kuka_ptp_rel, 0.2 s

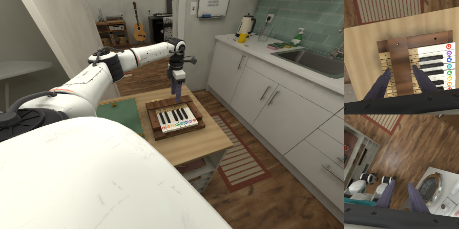R joints 88 70 -57 129 -69 114 -116, 310 -290 1075, 0 0 -100, -1 -100 0, 40. L joints 81 57 -78 62 -96 91 -19, 533 489 918, 0 0 -100, -40 -92 0, 67. Torso joints 373. Base. Head 48 44. Camera 125 61 1346, 48 53 -70, 75 -67 0

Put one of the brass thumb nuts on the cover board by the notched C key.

L: PTP_REL {A1 1.40, A2 -0.06, A3 0.38, A4 -0.22, A5 -0.09, A6 1.71, A7 -0.19}
